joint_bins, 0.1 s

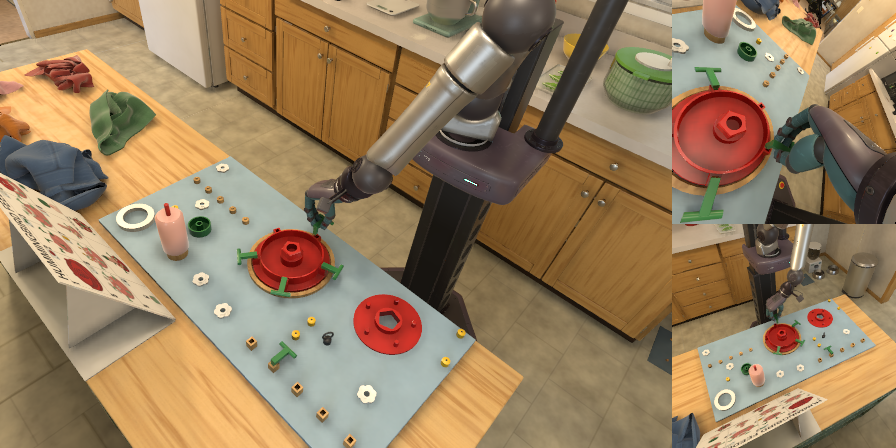R joints -24 45 -33 122 -36 25 125, 397 -142 96, -2 0 -100, -5 -100 0, 7, tips 14 35 124, 24 56 125, 7 57 125, -10 42 56, -22 42 51. Torso joints 797. Base. Camera 987 322 843, -58 -41 -71, -64 76 9

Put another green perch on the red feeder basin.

128 130 128 128 128 126 129 0 128 128 128 128 128 128 128 128 128 128 128 128 128 128 128 128 128 128 128
